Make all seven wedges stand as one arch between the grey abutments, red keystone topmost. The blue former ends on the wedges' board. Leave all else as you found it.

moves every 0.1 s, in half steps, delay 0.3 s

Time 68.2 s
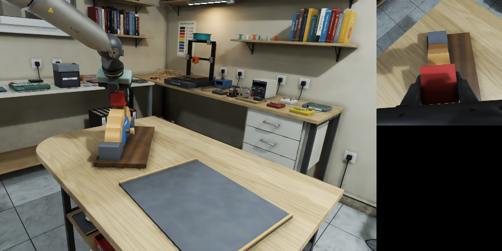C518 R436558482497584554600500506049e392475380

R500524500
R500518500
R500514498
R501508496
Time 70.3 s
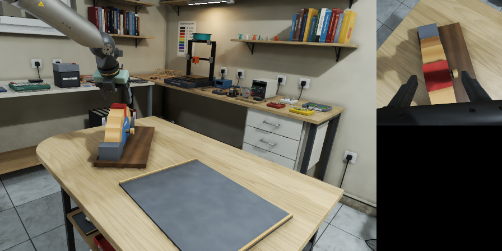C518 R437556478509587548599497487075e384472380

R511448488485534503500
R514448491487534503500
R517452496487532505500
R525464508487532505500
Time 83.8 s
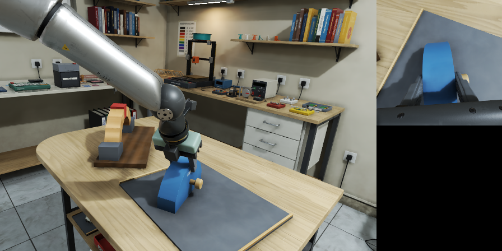C518 R501582403519587546592500461050e416487350

R500500500
hold
hold
hold
R496484491
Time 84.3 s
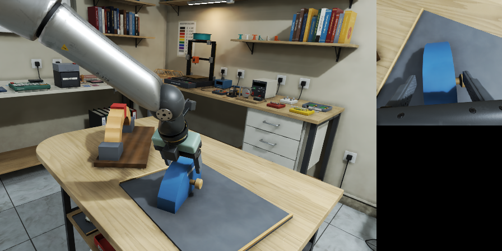C518 R501582403519587546592500461080e415486350

R492464482500500500530
R487444475502500502500
R486434470503498505500
R483422467505496507500
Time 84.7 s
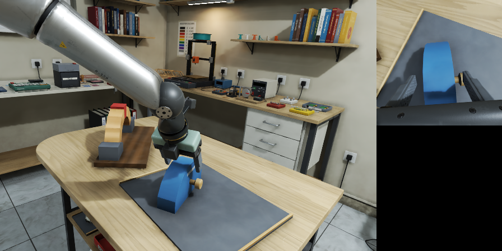C518 R501579402519587546592500461080e415486350

R483418467504498509500
R486422470504498509500
R487430475504496509500
R490442481506496510500
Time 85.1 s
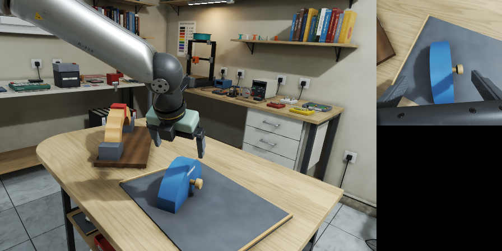C518 R497564395515586548593505463110e407480347

R491458486506498508500
R495478493
hold
hold
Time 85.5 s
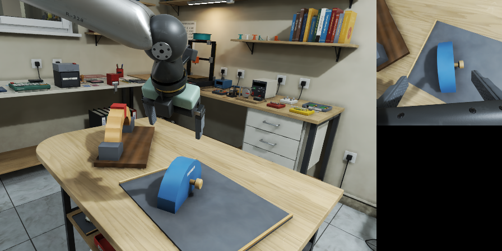C518 R494549390508585552593512465110e403478345

hold
hold
hold
hold
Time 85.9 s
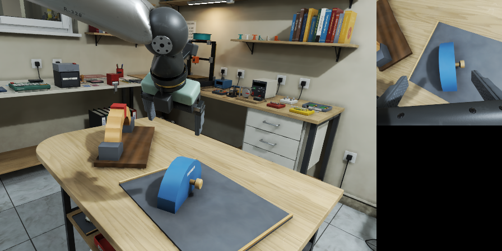C518 R494547389508585553593513465110e402477345

hold
hold
hold
hold
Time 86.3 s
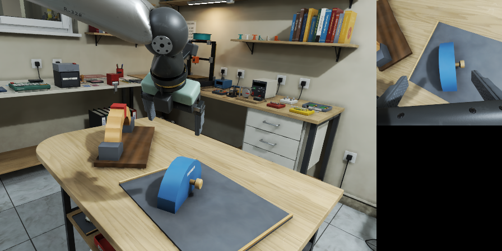C518 R494548389508585553593513465110e402477345

hold
hold
hold
hold
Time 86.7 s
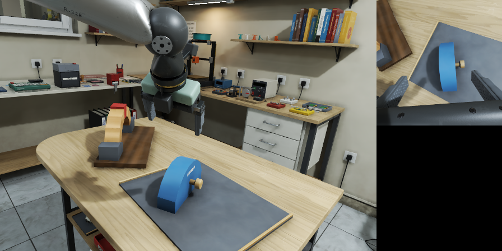C518 R494548389508585553593513465110e402477344

done
